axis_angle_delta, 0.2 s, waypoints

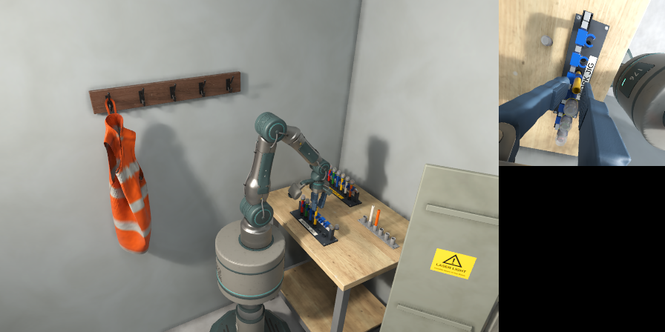R 368 58 139, -1 0 -100, -98 -18 1, 23. Base. Camera -385 -1270 1218, 25 84 -49, 96 -29 0

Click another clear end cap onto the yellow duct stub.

position: 1.2 1.6 4.5; rotation: 0.01 0.07 1.00 0.5; gripper: 3.8
base: 0.0 0.0 0.0
